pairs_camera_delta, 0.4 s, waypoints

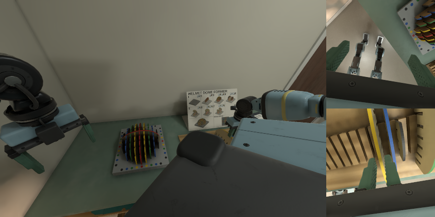R 401 153 633, 0 83 56, 98 -10 15, 16. L -260 117 299, 0 82 57, 66 -43 62, 110. Base. Head -49 34. Camera 623, 0 -83 -56

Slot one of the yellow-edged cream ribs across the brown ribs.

R: position x=+0 y=+7 z=+5 rotation rx=+0.0 ry=+0.4 rz=+0.3 | L: position x=+0 y=+0 z=+0 | base forward=+0 left=+0 turn_left=+0.0
